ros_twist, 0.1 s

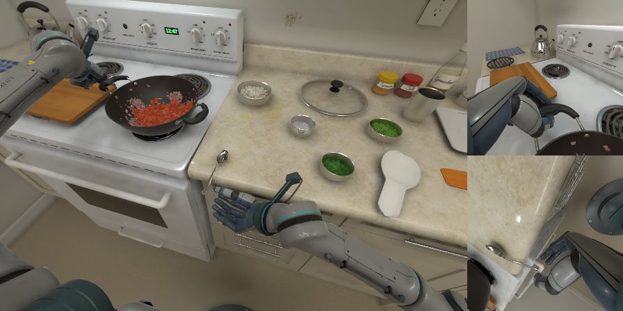R 379 124 -8, 29 96 -3, 12 -7 -99, 28, tips 15 25 122, 21 68 123, 4 66 123, -12 69 120, -27 72 108. L 621 576 103, 56 -15 -81, -24 -97 0, 19, tips 14 -31 121, 24 -65 123, 5 -65 123, -8 -28 65, -17 -31 57. Camera 126 21 445, 64 17 -75, 26 -96 0

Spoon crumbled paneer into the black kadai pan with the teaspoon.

right_twist: {linear: {x: 0.046, y: 0.059, z: -0.013}, angular: {x: -0.28, y: -0.01, z: -0.08}}
right_gripper: {position: 0.023}
right_thumb: {thumb_x: 0.000, thumb_y: 0.000, thumb_z: 0.000}
right_index: {index_x: 0.000, index_y: 0.000, index_z: 0.000}
right_middle: {middle_x: 0.000, middle_y: 0.000, middle_z: 0.000}
right_ring: {ring_x: 0.000, ring_y: 0.000, ring_z: 0.000}
right_little: {little_x: 0.000, little_y: -0.010, little_z: 0.001}
left_twist: {linear: {x: 0.000, y: 0.000, z: 0.000}, angular: {x: 0.00, y: 0.00, z: 0.00}}
left_gripper: {position: 0.004}
left_thumb: {thumb_x: 0.000, thumb_y: 0.000, thumb_z: 0.000}
left_index: {index_x: 0.000, index_y: 0.000, index_z: 0.000}
left_middle: {middle_x: 0.000, middle_y: 0.000, middle_z: 0.000}
left_ring: {ring_x: 0.000, ring_y: 0.000, ring_z: 0.000}
left_little: {little_x: 0.000, little_y: 0.000, little_z: 0.000}
